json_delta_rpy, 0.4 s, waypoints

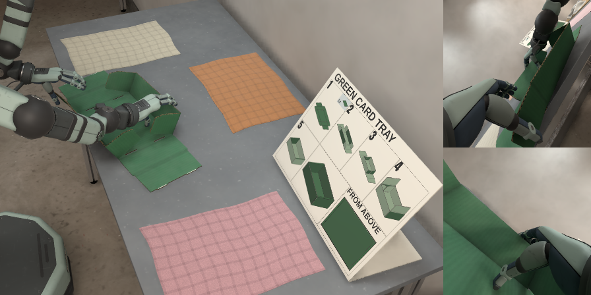R 629 -63 38, 48 35 -81, 79 24 57, 81, tips 13 -9 102, 18 91 104, 4 90 106, -10 91 102. L 395 81 50, 53 -14 -84, -81 20 -55, 81, tips 12 10 103, 18 -89 104, 3 -89 105, -11 -90 102. Base. Camera 413 -1219 982, 25 69 -68, 95 -32 2

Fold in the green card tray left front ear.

{"right": {"position": {"x": -3.9, "y": -1.0, "z": -13.7}, "rotation": {"roll": -0.5, "pitch": 0.2, "yaw": 0.2}, "thumb": {"thumb_x": 0.8, "thumb_y": -5.5, "thumb_z": -1.6}, "index": {"index_x": -0.3, "index_y": -3.8, "index_z": 0.9}, "middle": {"middle_x": 0.1, "middle_y": 0.2, "middle_z": 0.0}, "ring": {"ring_x": 0.1, "ring_y": 0.0, "ring_z": 0.0}}, "left": {"position": {"x": 26.3, "y": 13.3, "z": 11.4}, "rotation": {"roll": -0.7, "pitch": -2.3, "yaw": -0.3}, "thumb": {"thumb_x": 1.0, "thumb_y": -0.5, "thumb_z": 0.3}, "index": {"index_x": -0.1, "index_y": -0.3, "index_z": -0.2}, "middle": {"middle_x": 0.0, "middle_y": 0.6, "middle_z": 0.4}, "ring": {"ring_x": 0.0, "ring_y": -0.2, "ring_z": 0.0}}}
